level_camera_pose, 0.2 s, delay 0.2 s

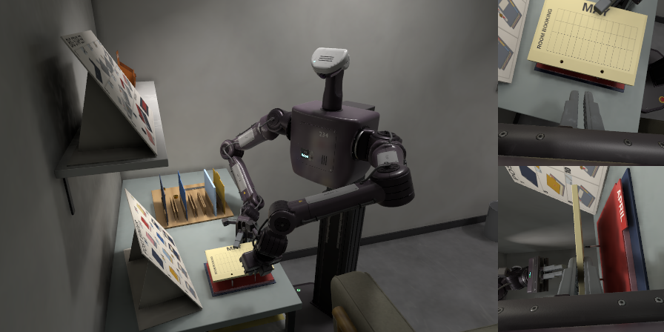R -48 764 1023, -23 7 -97, -2 100 8, 8. L 10 714 840, -23 85 47, 90 0 44, 7. Base. Camera 834, 0 40 92, 100 0 0
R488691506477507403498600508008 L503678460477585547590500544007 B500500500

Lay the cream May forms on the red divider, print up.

R488692506477507403497600507000 L503678460477585547590500544009
